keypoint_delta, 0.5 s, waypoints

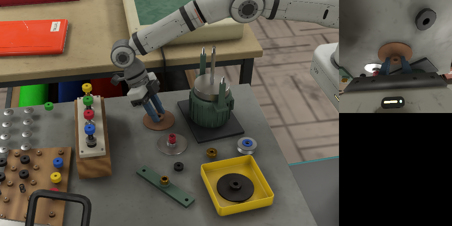R -39 995 1192, 44 88 -18, 38 0 92, 31. Base. Camera 1020, 0 64 77, 100 0 0

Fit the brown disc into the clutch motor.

R502398494518501540490501485 B500500500
